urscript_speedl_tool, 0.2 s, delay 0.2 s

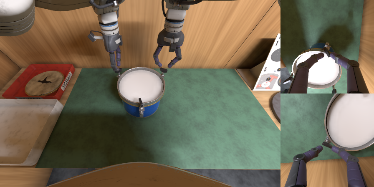R 109 317 393, 1 100 0, -99 1 15, 24, tips 0 -20 146, 0 20 146. L -101 326 394, 0 100 0, 10 0 99, 16, tips 0 17 146, 0 -16 146. Base. Head 0 53. Camera 527, 0 80 59, 100 0 0

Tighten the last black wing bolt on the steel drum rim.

speedl(in_tool([0.114, 0.099, 0.002, -0.01, -0.01, -0.68]), a=5) # right
rq_move(207) # right
set_thumb([0.000, 0.000, 0.000]) # right
set_index([0.000, 0.000, 0.000]) # right
speedl(in_tool([-0.003, -0.001, 0.000, -0.01, 0.00, -2.00]), a=5) # left
rq_move(223) # left
set_thumb([0.000, 0.000, 0.000]) # left
set_index([0.000, 0.000, 0.000]) # left
set_base([0.000, 0.000, 0.00])
set_head([0.00, 0.00])
